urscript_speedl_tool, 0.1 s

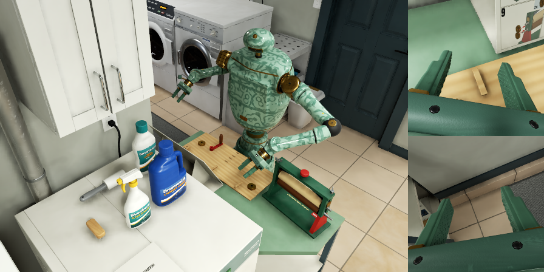R -185 1223 2004, -64 65 -42, -55 -1 83, 62. L 212 1184 1231, -74 59 -31, -29 14 95, 60. Base. Camera 2098, 1 61 79, 100 -1 0

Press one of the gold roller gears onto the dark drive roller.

speedl(in_tool([0.000, 0.000, 0.000, 0.00, 0.00, 0.00]), a=5) # right
rq_move(112) # right
speedl(in_tool([-0.086, -0.025, -0.032, 0.06, 0.04, -0.30]), a=5) # left
rq_move(115) # left
set_base([0.000, 0.000, 0.00])
